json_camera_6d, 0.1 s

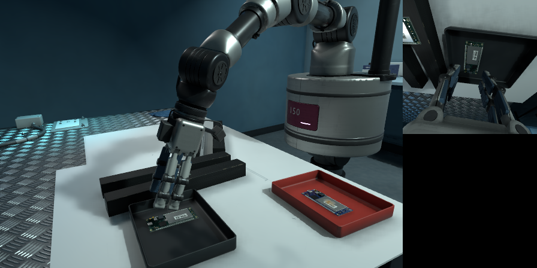R -74 118 532, -31 94 17, 29 27 -92, 54. Camera 340, -4 -96 -29
{"arm": {"position": [-0.074, 0.118, 0.532], "rotation": [0.907, 0.231, 0.352, 0.289, 0.265, -0.920], "gripper": 0.054}}

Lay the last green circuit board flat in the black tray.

{"arm": {"position": [-0.074, 0.094, 0.530], "rotation": [0.934, 0.289, 0.210, 0.127, 0.280, -0.951], "gripper": 0.064}}
